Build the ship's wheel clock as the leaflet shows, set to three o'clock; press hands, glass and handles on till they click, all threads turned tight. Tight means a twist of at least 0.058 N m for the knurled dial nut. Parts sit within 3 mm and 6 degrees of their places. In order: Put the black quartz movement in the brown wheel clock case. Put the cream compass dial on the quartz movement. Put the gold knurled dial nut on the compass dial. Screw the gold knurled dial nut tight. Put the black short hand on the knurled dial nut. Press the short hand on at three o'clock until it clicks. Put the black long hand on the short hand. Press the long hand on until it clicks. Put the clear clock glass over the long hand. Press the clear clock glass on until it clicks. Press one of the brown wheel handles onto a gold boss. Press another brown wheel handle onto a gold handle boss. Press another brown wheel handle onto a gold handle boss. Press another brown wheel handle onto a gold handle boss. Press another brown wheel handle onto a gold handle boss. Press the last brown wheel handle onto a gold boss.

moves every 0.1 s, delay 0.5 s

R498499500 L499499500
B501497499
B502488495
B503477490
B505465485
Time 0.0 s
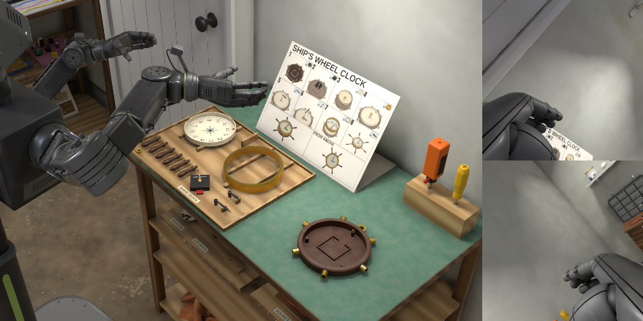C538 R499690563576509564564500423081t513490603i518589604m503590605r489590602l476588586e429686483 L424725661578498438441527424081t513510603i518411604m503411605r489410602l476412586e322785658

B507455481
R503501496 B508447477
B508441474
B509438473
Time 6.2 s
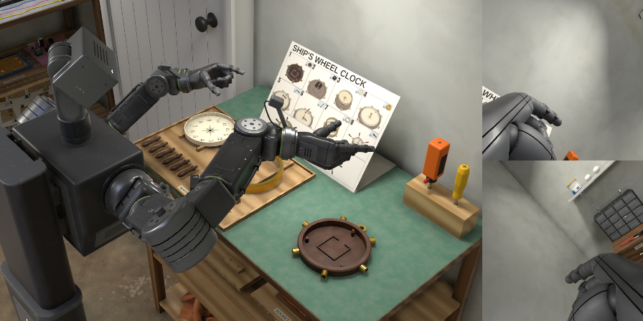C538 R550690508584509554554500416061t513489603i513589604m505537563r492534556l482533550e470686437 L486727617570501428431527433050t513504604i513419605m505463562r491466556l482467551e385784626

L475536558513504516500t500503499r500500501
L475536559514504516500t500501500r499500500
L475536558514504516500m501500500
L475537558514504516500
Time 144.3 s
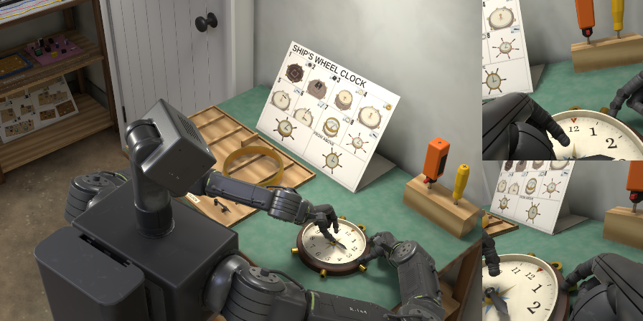C538 R573803540440574530543499590040t517503604i515575606m505537561r492534554l482533549e574751436 L553797549542589483452506412008t513475605i513446605m506463563r492466556l482467550e451760562

L502499499511514516500
L502499499510514516500
L502502499507510512500
L500507500
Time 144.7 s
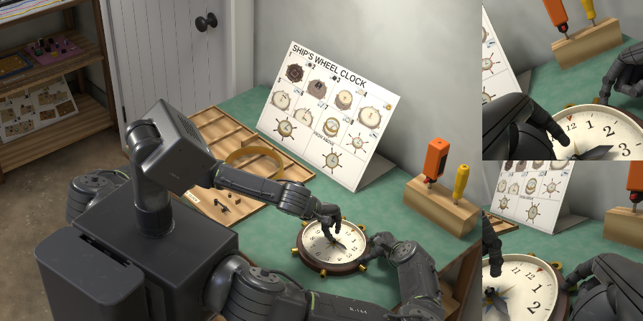C538 R573803540440574530543499590040t517503604i515575606m505537561r492534554l482533549e574751436 L553797548523597489438505422008t513475605i513446605m506463563r492466556l482467550e456753562

L500510500
L499511500
hold
hold
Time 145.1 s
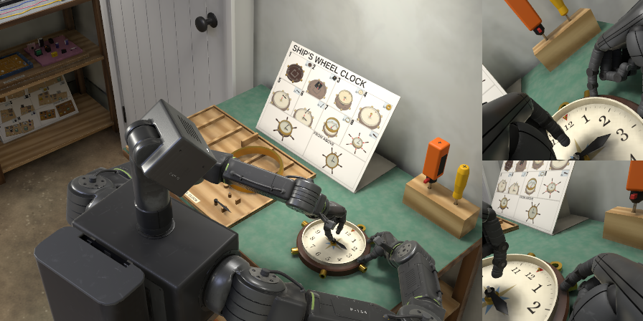C538 R573803540440574530543499590040t517503604i515575606m505537561r492534554l482533549e574751436 L554797548504600498426502433008t513475605i513446605m506463563r492466556l482467550e462747561

hold
Lt499497500i500502500
Lt500495500i501505500
Lt500495500
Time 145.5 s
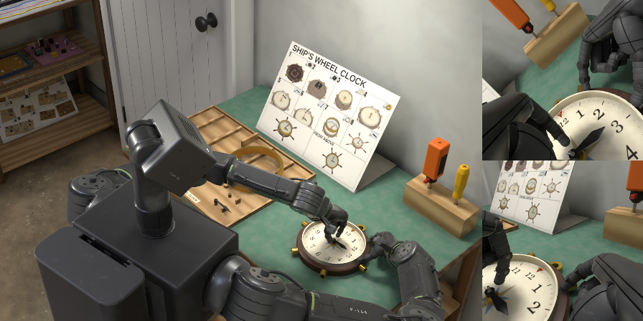C538 R573803540440574530543499590040t517503604i515575606m505537561r492534554l482533549e574751436 L554800548500600500424500435008t513475605i513446605m506463563r492466556l482467550e464747559

Lt500495500i500505500
Lt500495500i500505500
Lt500495500i499500500
Lt500499499i500503499
L499501501t501493497i502509497m500500499r500500499l500500499
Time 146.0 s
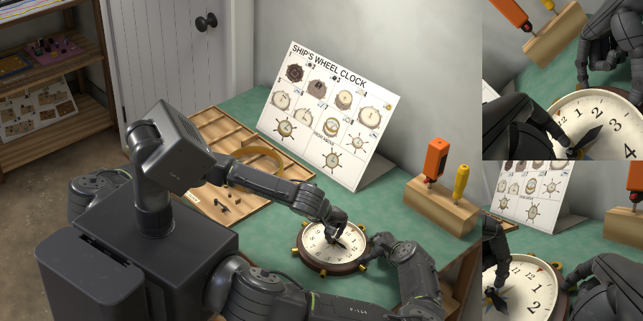C538 R573803540440574530543499590040t517503604i515575606m505537561r492534554l482533549e574751436 L554800548500600500424500435005t513473605i513448605m506463563r492466556l482467550e464748559

Li502510497m500500498r500500498l500500498
L499502501t500493498m500500497r500500497
Lt500493498i501508497l501500498
Lt500492497i501509496m500500497r500500498l501500498
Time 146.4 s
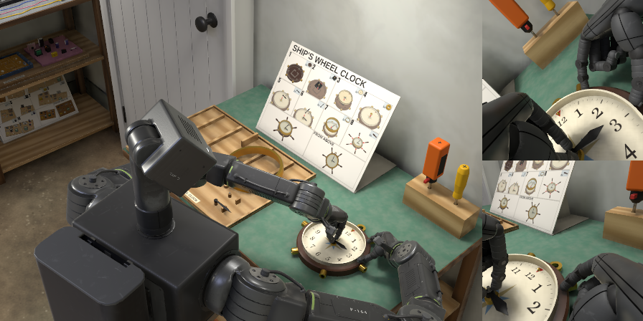C538 R573803540440574530543499590040t517503604i515575606m505537561r492534554l482533549e574751436 L554800548500600500424500435000t513468605i513451606m506463563r492466556l482467550e464748559

Lt500491497i501510496r500500498
Lt501490496i502511496m500500497l500500498
Lt501489495i502512495r500499498
Lt501488495i502513495m500500498l500499499
Lt501487495i503514494l500499499
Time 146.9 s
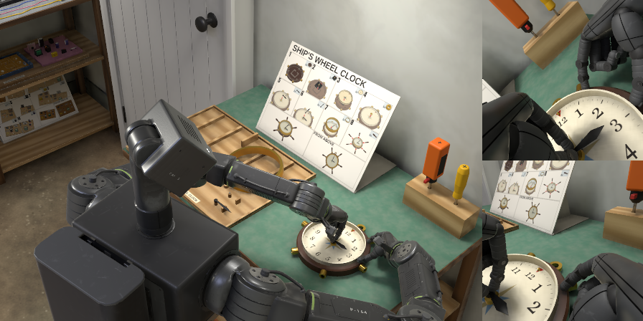C538 R573803540440574530543499590040t517503604i515575606m505537561r492534554l482533549e574751436 L554800548501600500424500435000t513466604i514455605m506463560r492466553l482467548e464748559

Lt501486494i503515493m500500499r499499498l500499499
Lt501484493i501516492m500500499l500499499
L500503500
Lt503485493i501515492m500499498l500500499
L498504503t503484492i501516491r500499499l500500499
L498505503t504483492i502516491
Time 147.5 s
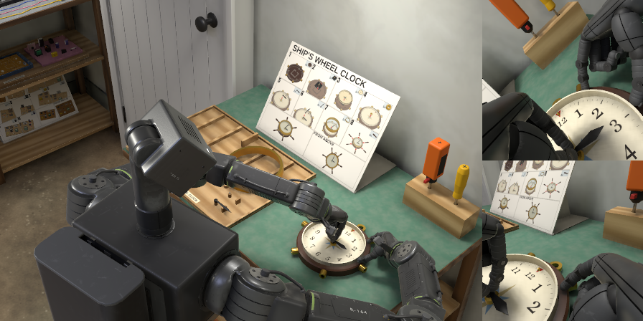C538 R573803540440574530543499590040t517503604i515575606m505537561r492534554l482533549e574751436 L554800548501600500424500435000t514465603i516456605m506463556r492465550l482466545e464748559

L497507503m500500499r500499499
L497508503501499501500r500500499l500500499
L497509503
hold
hold
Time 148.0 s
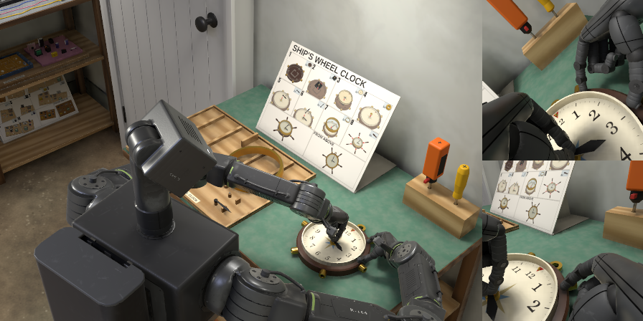C538 R573803539440574530543499590040t517503604i515576606m505537561r492534554l482533549e574751436 L554800548501600500423500436000t510464603i515459604m506462554r491464548l481465544e464748559

hold
L496504504
L496502504t505483492i502515492
L497500504t504490495i501509495m500501502r500500501l501500501
L496498503t503499500i499500500m500500505r500502505l501501505e500495502
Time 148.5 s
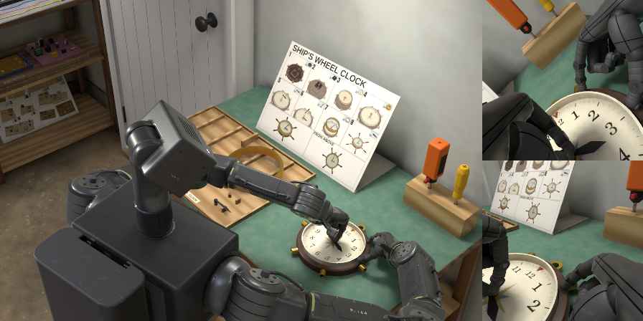C538 R573803539440574530543499590040t517504604i515576606m505537561r492534554l482533549e574751436 L554801548501600500424501435000t510464603i515459603m506462553r491464547l481465543e464748559

L495494502t503512502i498488502m499501508l501501504
L494489500t503512502i498486502r500502506l501501505
L494485499i498485501m500500504l500501503
L495483499i498487501m500500502e499485505
L496488498t500502500i499496500r500500502l500500501
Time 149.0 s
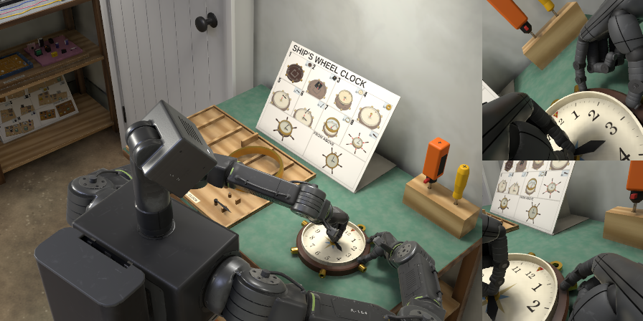C538 R573803540440574530543499590040t518503604i516576606m505537561r492534554l482533549e574751436 L554800548501600500424500435000t510464602i515458604m506463554r491464548l482465543e464748559

Li500501500
Li500503500
L499499500
hold
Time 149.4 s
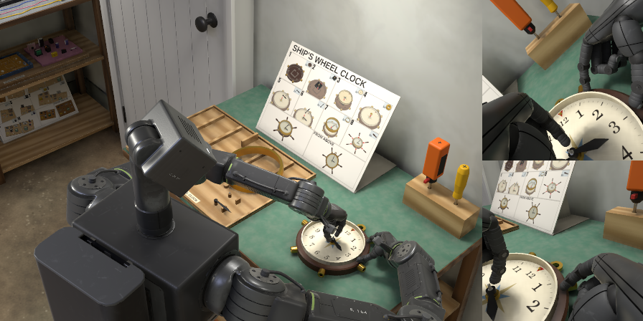C538 R573803540440574530543498590040t518503604i515575606m505537561r492534554l482533549e574751436 L553797548500600500424500435009t512475604i513445605m505463561r491467554l482467549e464746560

Li500501500
hold
hold
L502502498500503500500
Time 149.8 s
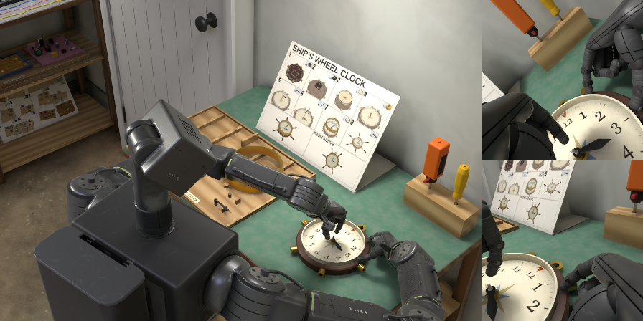C538 R573803540440574530543498590040t518503604i515575606m505537561r492534554l482533549e574751436 L552795547500600500424500435010t512476604i513444605m505463562r491466556l482467550e464743561

L504504495500506500500
L508508490500512500500
L511511487500516499500
L510513488500515499500
L507514492500511500500
L504513496
L502511499
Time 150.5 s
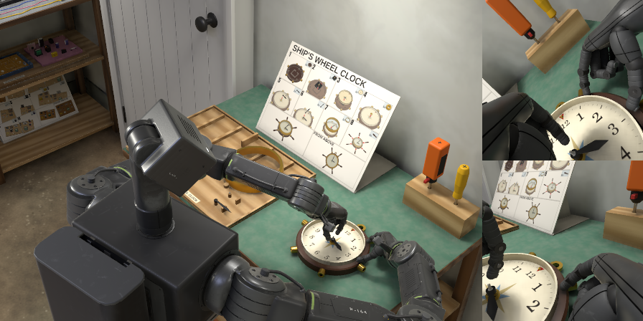C538 R573803540440574530543498590040t518503604i515575606m505537561r492534554l482533549e574751436 L553796546500600501422500438010t512476604i513444605m505463562r491466556l482467550e464743561

L502507501
L502504501
L502501501
L502500501
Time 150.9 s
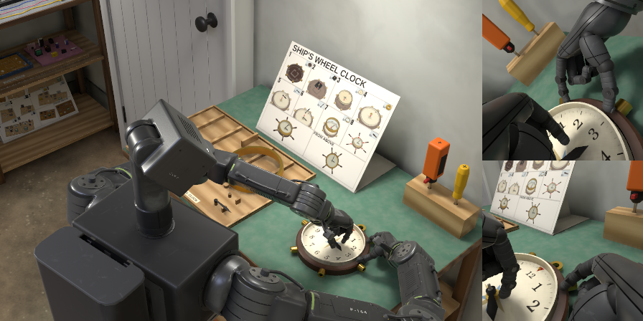C538 R573803540440574530543498590040t518503604i515575606m505537561r492534554l482533549e574751436 L556799543500600501413500450010t512476604i513444605m505463562r491466556l482467550e465745559

hold
L501500501
hold
hold
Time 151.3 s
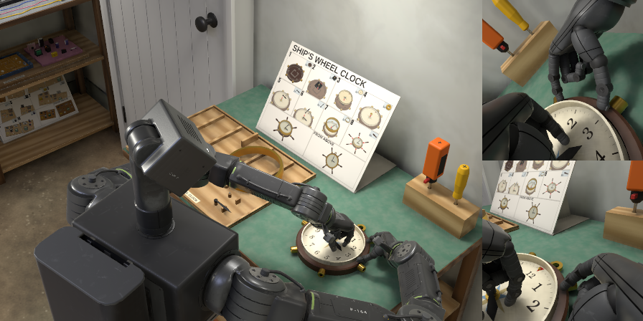C538 R573803540440574530543498590040t518503604i515575606m505537561r492534554l482533549e574751436 L557802543500600501413500451010t512476604i513444605m505463562r491466556l482467550e466747558

hold
L501500501
hold
L502500501
hold
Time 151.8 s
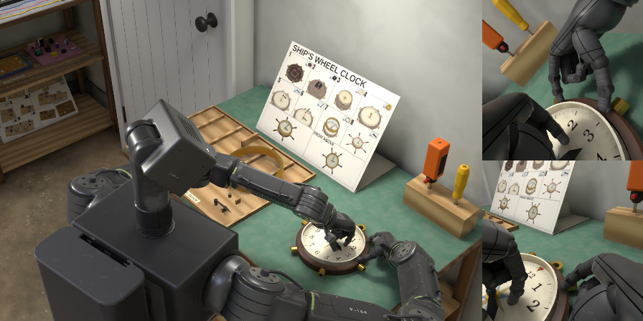C538 R573803540440574530543498590040t518503604i515575606m505537561r492534554l482533549e574751436 L557802543500600501413500451010t512477604i513444605m505463562r491466556l482467550e466747558

L501500501
Lt501498500
hold
hold
L501499501
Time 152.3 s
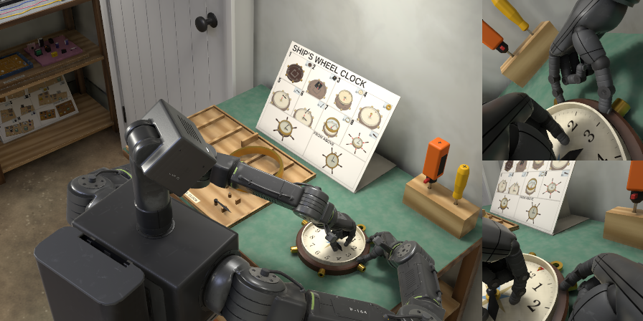C538 R573803540440574530543498590040t518503604i515575606m505537561r492534554l482533549e574751436 L558802543500600501413500451011t512477605i513444605m505463562r491466556l482467550e466747557

Lt500497499
L502499502
L502499502t500496499
L502499502
L502499501t501494499
hold
L501500501t501493499
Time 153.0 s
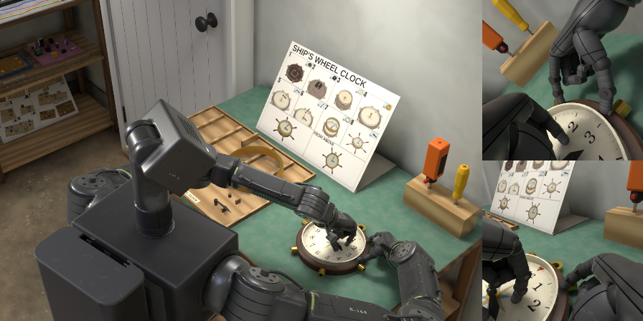C538 R573803540440574530543498590040t518503604i515576606m505537561r492534554l482533549e574751436 L558802543500600501413500451012t513478605i513444605m505463562r491466556l482467550e467747557

Lt501492499
hold
Lt501491498
Lt501491498
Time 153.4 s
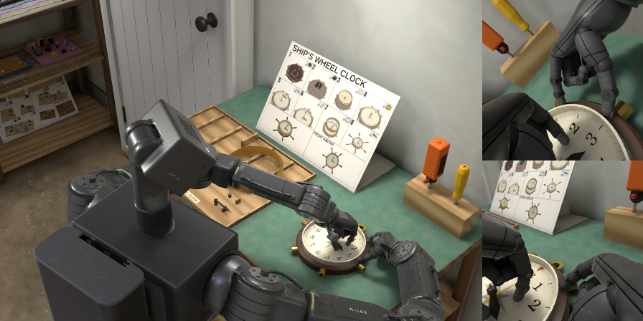C538 R573803540440574530543499590040t518504604i515576606m505537561r492534554l482533549e574751436 L559802544500600500413500451013t512480605i513444605m505463562r491466556l482467550e467747557

Lt501490498
L499500500t501491498
L498500500t501491498
L495500499
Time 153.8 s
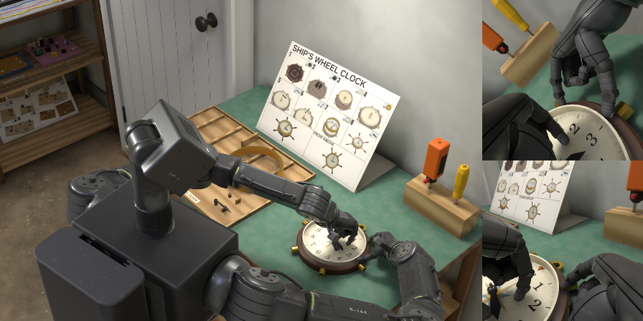C538 R573803540440574530543499590040t517504604i515576606m505537561r492534554l482533549e574751436 L559802544500600500413500451013t512479605i513444605m505463562r491466556l482467550e467747557

Ri498498500 L493499498
R498504499t495499500i498499500r500500501l500500501 L493496497
R498502499t495497500i498501500m500500501 L493493497
R498498499t495496500i498502500 L495487498499500500500t500497499e498491505
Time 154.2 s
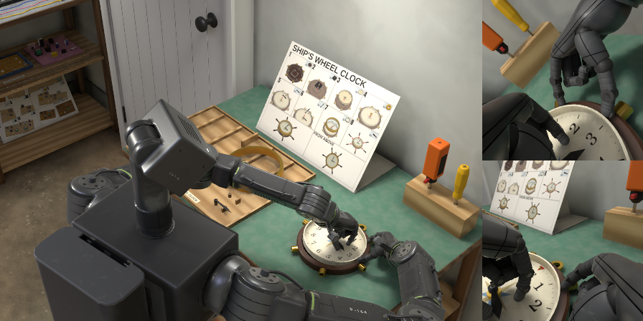C538 R573803540440574530543499590040t517504604i515577606m505537561r492534554l482533549e574751436 L559802544500600500413500451011t513477605i513444605m505463562r491466556l482467550e467747557

R498494500t495495500 L497484500498500499500
R498490500t494495500i497502500 L496486504494503498500t500503501
R498487500499500500500t495496499i498501499 L495491507489505495500t499506501
R493486502498503498500t498499500 L493496511484508494500
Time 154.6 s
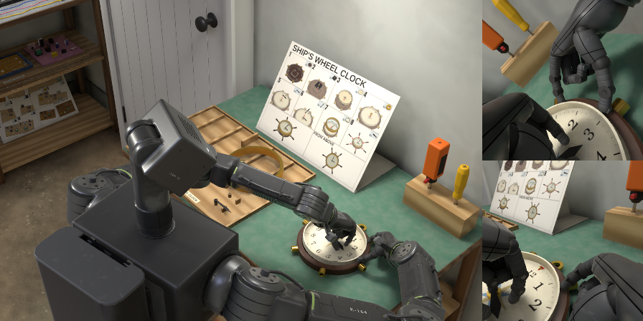C538 R573803540440574530543499590040t517504604i515577606m505537561r492534554l482533549e574751436 L558802543500600501413500451006t513473604i513444605m505463562r491466556l482467550e466747558

R487488505496508495500t501500500 L492499513480510492500
R479491509494513492500 L492500515479510491500
R472493512492516491500t501501500 L492501515478510491500
R467494514492519490500 L493501515479510491500
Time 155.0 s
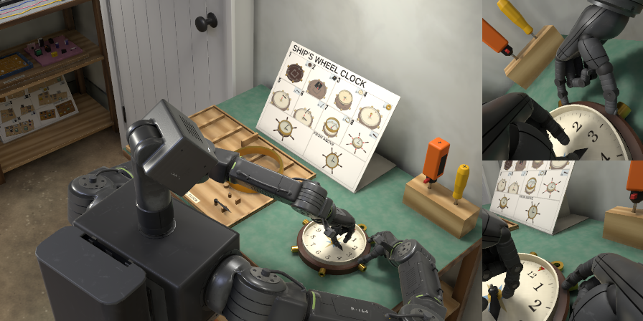C538 R573802540440574529543500590045t513500605i513579606m505537562r492534555l482533550e574750436 L557798543501600499413500451004t513470603i513444605m505463562r491466556l482467550e465744560

R466494516492521489500 L493502514480509491500
R469494516493521488500 L494501511483508492500
R473496516494520488500 L496500509487505493500
R481501511496515491500 L497500505
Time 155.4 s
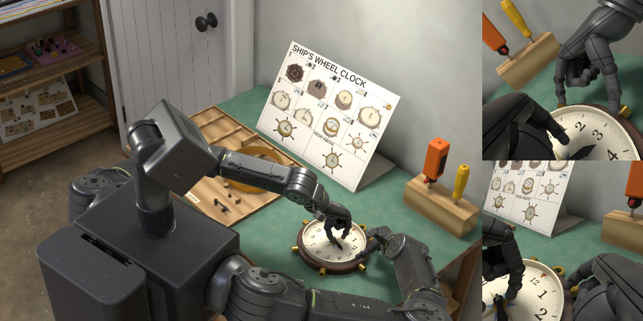C538 R572799540443577530547501588046t512499604i512579605m505537562r492534555l482533550e576745436 L555797545506598483409498459009t512476604i513444605m505463562r491466556l482467550e457747564

R488507506e496509517
R495510502e498504509 L498500500499501499500
R498509500e499502504
hold
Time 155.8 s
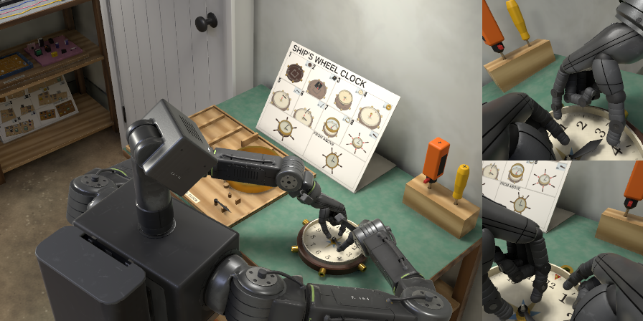C538 R561798545460586531566503575045t512500604i512579605m505537562r492534555l482533550e576744441 L553797550512590458405499470009t512476604i513444605m505463562r491466556l482467550e451752566

hold
hold
hold
hold
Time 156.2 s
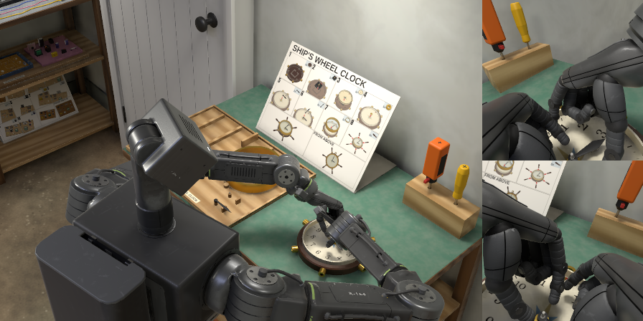C538 R557800548471590532575500566045t512500604i512579605m505537562r492534555l482533550e575747447 L553797551514587452404501473009t512476604i513444605m505463562r491466556l482467550e449754566

hold
hold
L498499498
hold
hold
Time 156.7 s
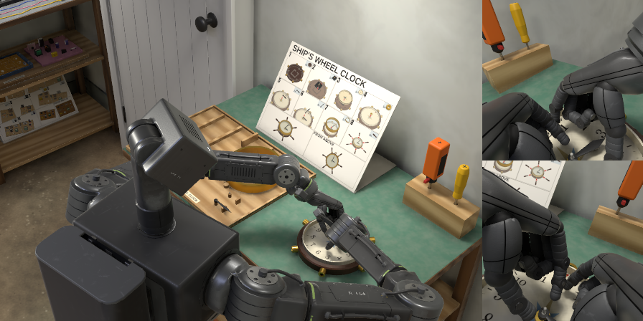C538 R557801548471590533575500566045t512500604i512579605m505537562r492534555l482533550e574747447 L553797551514587452404501473009t512476604i513444605m505463562r491466556l482467550e449754566

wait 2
R499501500 L499501500
R500503500 L500503500500500501500
R501506500 L501505499
R501507500 L502507499500499501500
R500507500 L502508499
R499506500 L501508499e504501497
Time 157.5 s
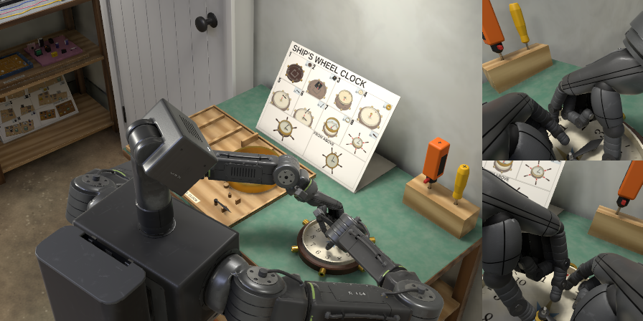C538 R557801548471590533575500566045t512500604i512579605m505537562r492534555l482533550e574747447 L553797550514587452404501473009t512476604i513444605m505463562r491466556l482467550e449754566

R499506500 L499507499
R498508500 L499507500
hold
R498509500i500500501 L499504501
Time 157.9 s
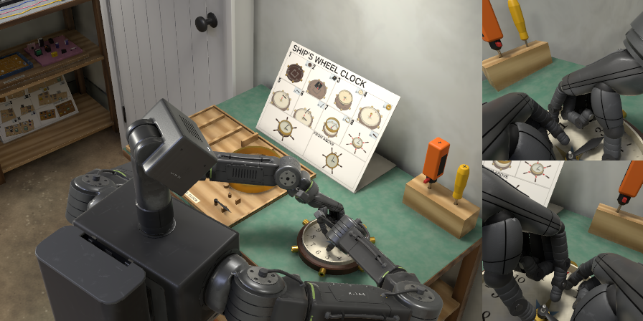C538 R558803548471590532575500566045t512500604i512579605m505537562r492534555l482533550e574748447 L554799550513587452404500473009t512476604i513444605m505463562r491466556l482467550e450755565

hold
hold
R498509501500500500500
Rt497501500
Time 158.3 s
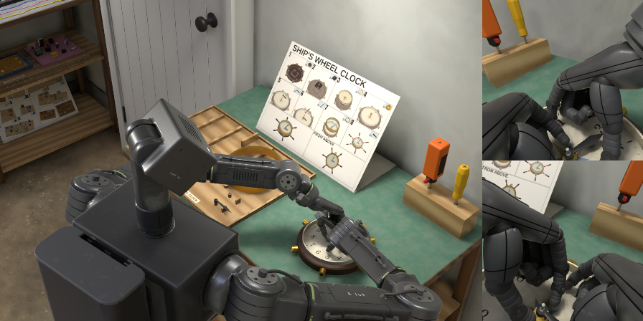C538 R558804548471590533575500566045t514500604i513579605m505537562r492534555l482533550e574748447 L554801550514587452404500472009t512476604i513444605m505463562r491466556l482467550e451755565

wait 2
Rt496501500
hold
Rt495501500i499500499 L500500501
L500500502
